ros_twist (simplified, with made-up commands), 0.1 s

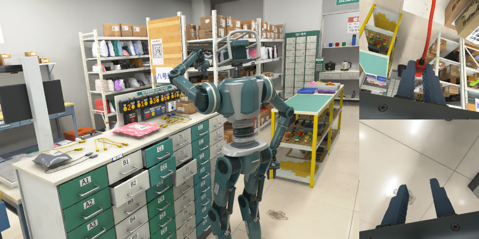R 93 -379 583, -1 -1 -100, 44 90 -1, 34. L 516 -119 1354, 34 -55 -77, 86 52 0, 13. Base. Camera -1167 1065 1515, 85 -47 -24, -50 -87 -6

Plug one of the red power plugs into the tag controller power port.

right_twist: {linear: {x: 0.000, y: 0.000, z: 0.000}, angular: {x: 0.00, y: 0.00, z: 0.00}}
right_gripper: {position: 0.034}
left_twist: {linear: {x: -0.012, y: 0.024, z: 0.277}, angular: {x: -0.49, y: -0.24, z: 0.09}}
left_gripper: {position: 0.000}
cmd_vel: {linear: {x: 0.000, y: 0.000}, angular: {z: 0.00}}
